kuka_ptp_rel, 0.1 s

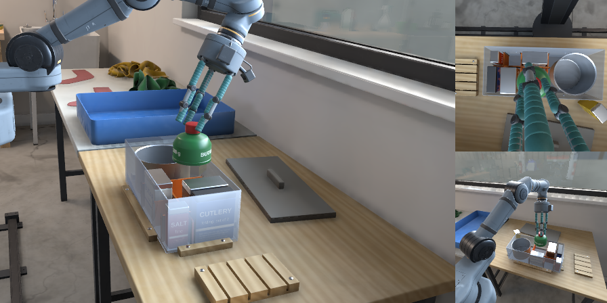R joints -3 21 50 54 -60 125 73, 528 -183 235, -48 -13 -87, -65 72 25, 41. Torso joints 782. Base. Camera 166 -1205 554, 39 86 -34, 92 -39 5

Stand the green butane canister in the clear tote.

PTP_REL {A1 -0.15, A2 0.22, A3 -0.02, A4 0.19, A5 0.18, A6 -0.31, A7 0.17}
GRIP(33.4)
